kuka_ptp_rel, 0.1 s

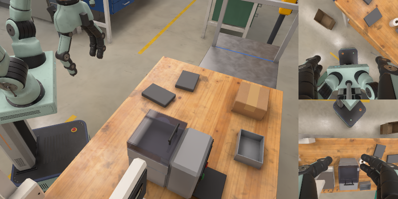R joints 10 -8 -7 82 -58 117 -102, 375 -501 431, 7 0 -100, 75 66 6, 82, tips 0 -58 177, 15 47 178, -15 47 178. L joints -45 26 1 63 -64 134 85, 450 -22 466, 0 0 -100, 0 -100 0, 152, tips 0 92 177, 15 -91 178, -15 -91 178. Torso joints 510. Camera 375 -1102 805, 25 68 -69, 95 -31 3

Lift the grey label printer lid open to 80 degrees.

R: PTP_REL {A1 0.72, A2 1.64, A3 -0.92, A4 -1.39, A5 1.35, A6 -1.66, A7 3.67}
R: GRIP(64.0)
R: SET_thumb({thumb_x 0.0, thumb_y 2.7, thumb_z 0.0})
R: SET_index({index_x 0.0, index_y -3.6, index_z 0.0})
R: SET_middle({middle_x 0.0, middle_y -3.6, middle_z 0.0})
